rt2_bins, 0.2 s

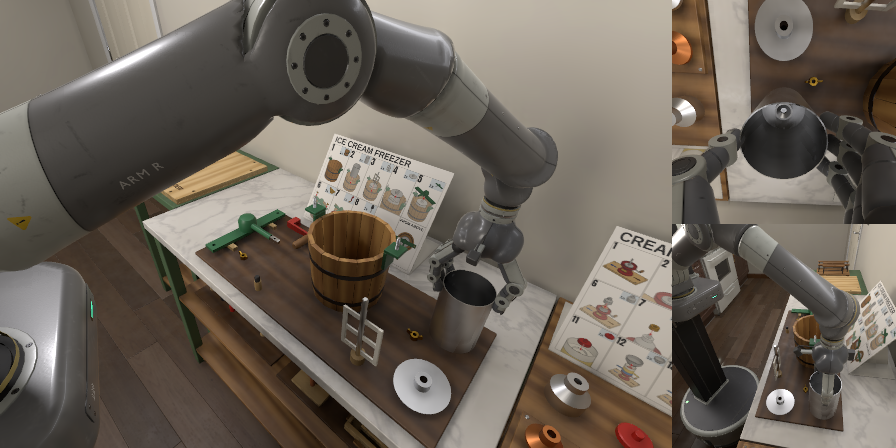R 771 -64 158, 0 0 -100, -30 95 0, 99, tips 0 -62 176, 30 51 178, 0 60 178, -30 51 178. Base. Camera 274 -313 627, 46 69 -56, 85 -53 4

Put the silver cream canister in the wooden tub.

0 128 129 135 128 128 128 114 128 128 128 128 128 128 128 128 128 128 128 128 128 128 128
